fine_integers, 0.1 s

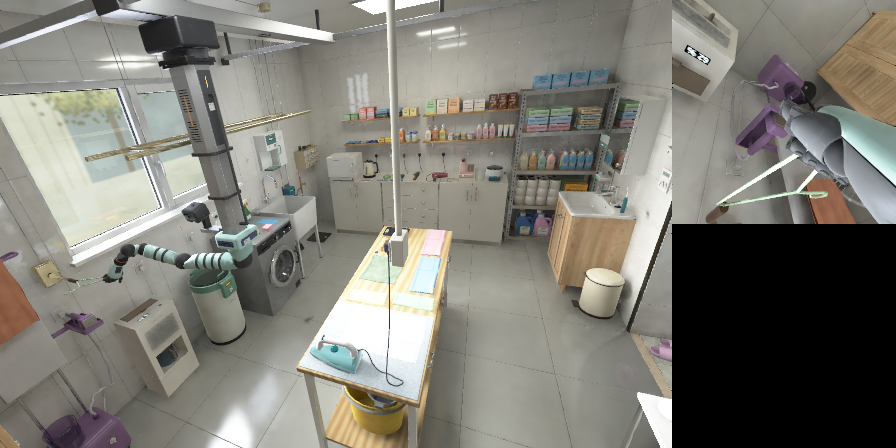R 779 317 1205, 95 21 -21, -28 42 -86, 0, tips 56 100 78, 22 53 77, 5 53 76, -12 51 76, -29 49 68. Base. Camera -1203 1159 2083, 41 -82 -41, -91 -40 -11
77932,31739,120482,-11004,14565,-6125,0,5558,9992,7767,2237,5333,7694,500,5315,7637,-1212,5137,7587,-2926,4899,6827,0,0,0

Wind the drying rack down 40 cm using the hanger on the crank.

78639,32140,119593,-10763,14292,-6180,0,5558,9996,7766,2227,5244,7655,500,5279,7670,-1203,5045,7502,-2922,4894,6900,0,3,-1
